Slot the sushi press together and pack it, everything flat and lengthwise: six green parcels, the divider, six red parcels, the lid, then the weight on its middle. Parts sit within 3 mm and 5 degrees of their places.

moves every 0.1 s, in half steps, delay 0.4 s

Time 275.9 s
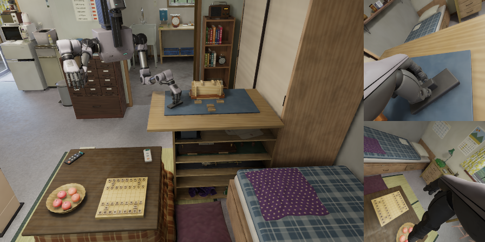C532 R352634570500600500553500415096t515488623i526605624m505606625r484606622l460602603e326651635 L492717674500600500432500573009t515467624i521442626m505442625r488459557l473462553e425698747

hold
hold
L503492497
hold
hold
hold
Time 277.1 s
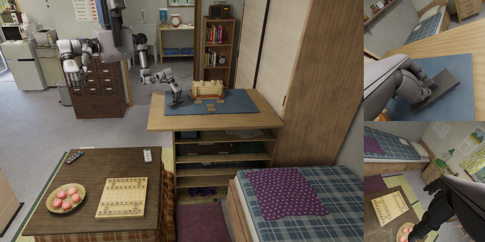C532 R352634570500600500553500415096t515488623i526605624m505606625r484606622l460602603e326651635 L492713673500600500432500573009t515467624i521442626m505442625r488458556l472460551e426697745

L579440559500524500500
L581450562500526500500
L586458564500526500500
L585464567500526500500
L587466565500526500500
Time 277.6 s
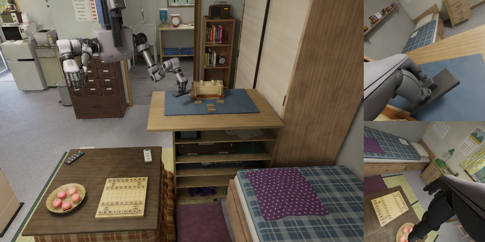C532 R352634570500600500553500415096t515488623i526605624m505606625r484606622l460602603e326651635 L506695684501600500443500582009t515467624i521442626m505442625r488458556l472460551e448694753

L588470567500526500500
L587472565498526501500
L588474567498526501500
L590476566499526498500
L588478567499526498500
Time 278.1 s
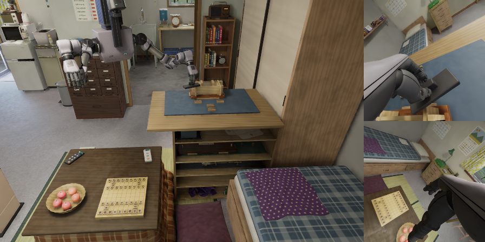C532 R352634570500600500553500415096t515488623i526605624m505606625r484606622l460602603e326651635 L528687701501600501466500594009t515467624i521442626m505442625r488458556l472460551e479673784

L587482565500526500500
L580488561502524499500
L555502540502518499500t508459478
L532510525502512499500
L513508510
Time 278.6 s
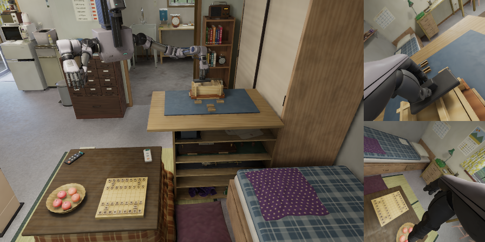C532 R352634570500600500553500415096t515488623i526605624m505606625r484606622l460602603e326651635 L551682719500600500490500600009t515467624i521442626m505442625r488458556l472460551e491653795

hold
hold
hold
L502498499
L500504500500502500500
